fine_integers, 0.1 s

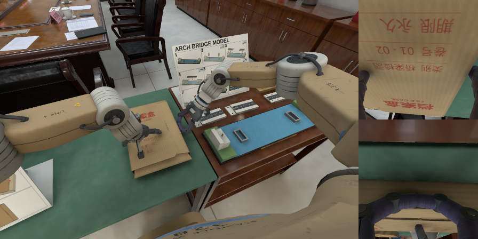R 473 -193 24, 3 57 -82, -100 5 0, 0, tips 0 -7 129, 0 3 130. L 474 -30 47, 42 -13 -90, 5 99 -12, 126, tips 0 75 146, 0 -75 147. Base. Head -23 49. Camera 95 -33 561, 61 -26 -75, -39 -92 0
47330,-19321,2361,-18191,19182,5747,0,0,-696,12888,0,304,12952,47395,-2983,4682,313,27047,-1715,12610,0,7497,14588,0,-7482,14680,0,0,0,-4013,8484

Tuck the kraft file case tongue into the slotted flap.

47295,-19336,2383,-18199,19189,5743,0,0,603,11988,0,-1796,11353,47387,-2926,4632,334,27056,-1653,12610,0,7405,14547,0,-7281,14679,1,-3,-2,-4005,8484
